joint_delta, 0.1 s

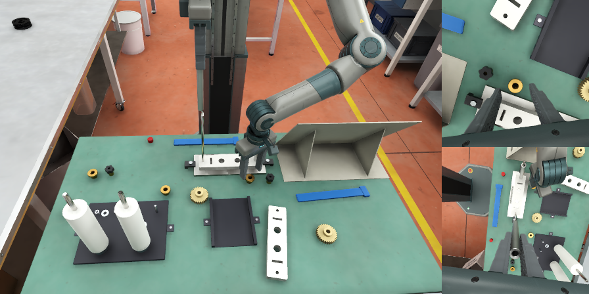R joints 106 31 -107 129 -85 75 6, 446 -106 1202, 0 -1 -100, 100 0 0, 17. L joints 53 20 -94 86 -125 72 -77, 523 63 820, 0 0 -100, 50 -87 0, 58. Torso joints 936. Base. Camera 1111 -111 1602, -67 7 -74, 7 100 4

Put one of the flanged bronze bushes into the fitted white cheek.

R493493498498492497507483 B500500500
